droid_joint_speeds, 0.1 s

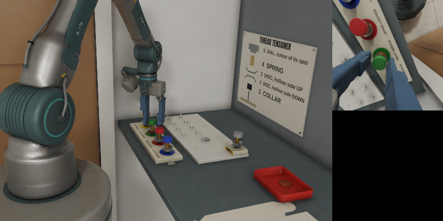R joints 6 31 110 -1 39 -2, 537 -51 61, -1 -1 -100, 5 100 -1, 38. Torso joints 124. Base. Camera -549 -507 517, 89 32 -33, 34 -94 2

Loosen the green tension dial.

[0.01, 0.06, -0.13, -0.07, 0.07, 2.29, 0.58, 0.000, 0.000, 0.000, 0.00]
